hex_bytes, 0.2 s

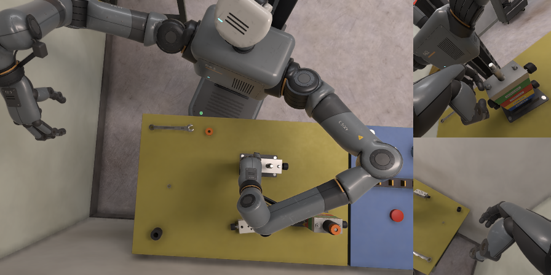R -361 657 114, 18 98 -1, -7 0 -100, 61, tips 17 8 124, 27 85 125, 6 86 124, -13 40 66. L 149 943 -20, 1 100 1, -7 1 -100, 8, tips 16 -29 108, 25 -63 109, 6 -44 74, -13 -40 67. Base. Camera 1126, 0 100 9, 100 0 0

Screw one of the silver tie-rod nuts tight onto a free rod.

80D81E7FB8008008005EB8008008008008008008008008008008008008A47FD803800800800ED58008008008008008008008008008008008008008007F7
